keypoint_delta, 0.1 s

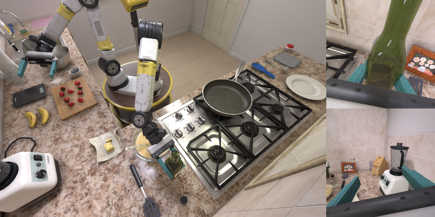R -617 450 550, 22 10 -97, -94 -26 -24, 110. L 43 655 163, 54 50 -68, -79 0 -62, 58. Camera 1732, -1 80 60, 100 2 0

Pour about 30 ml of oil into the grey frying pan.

R500500500 L521469522524499514501499509
